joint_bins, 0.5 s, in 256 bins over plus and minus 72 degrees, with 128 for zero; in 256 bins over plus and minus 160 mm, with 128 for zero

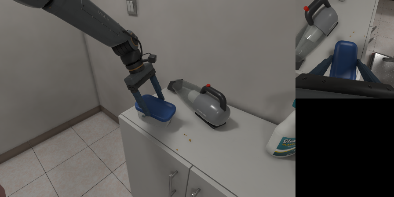R joints -13 27 101 -29 49 111, 695 44 84, 20 -33 -92, -97 -22 -13, 97. Torso joints 526. Camera 289 -391 519, 54 63 -56, 74 -67 -4

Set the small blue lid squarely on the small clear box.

126 131 124 128 133 129 177 128
